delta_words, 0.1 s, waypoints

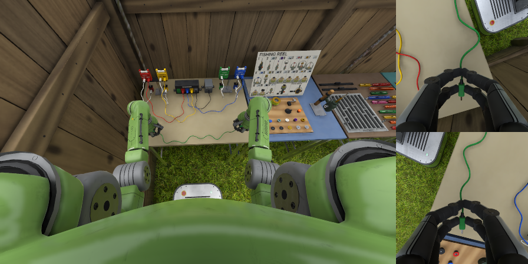R 253 728 394, -9 99 11, -48 -14 87, 0, tips 18 -2 146, 18 6 148, -18 11 146, -18 -11 146. L -267 750 374, 1 100 4, -41 4 -91, 0, tips 18 4 147, 18 -6 147, -18 -11 145, -18 10 145. Base. Camera 813, 0 89 45, 100 0 0

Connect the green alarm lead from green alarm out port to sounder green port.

R left 4 up 12 away 8 tipaway 1 ccw 8 tipleft 2 open 1t500538467i500447446m500449454r500550454 L right 15 up 1 away 8 cw 8t500460467i500551448m500550456r500451456 B500500500
